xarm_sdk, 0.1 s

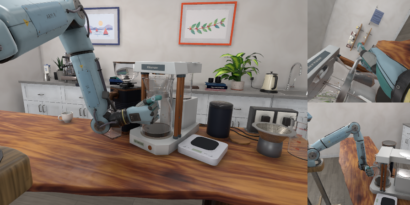R 733 -250 208, 73 -60 32, -64 -77 2, 0, tips 55 100 78, 23 46 55, 5 44 53, -12 42 47, -29 43 53. Camera 108 -341 345, 96 18 -22, 19 -98 3
arm.set_servo_cartesian([733.3, -249.6, 207.8, 3.3, -71.3, 137.1])
arm.set_gripper_position(0)
arm.move_thumb(54.8, 100.2, 77.9)
arm.move_index(22.6, 45.9, 55.4)
arm.move_middle(5.2, 44.2, 52.8)
arm.move_ring(-12.2, 41.9, 46.9)
arm.move_little(-29.3, 42.6, 53.1)

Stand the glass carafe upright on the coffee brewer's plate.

arm.set_servo_cartesian([735.6, -251.2, 203.3, 1.0, -71.1, 139.3])
arm.move_thumb(54.8, 100.3, 77.8)
arm.move_index(23.0, 48.1, 55.3)
arm.move_middle(5.1, 46.5, 53.1)
arm.move_ring(-12.3, 43.2, 46.4)
arm.move_little(-29.3, 43.1, 52.8)
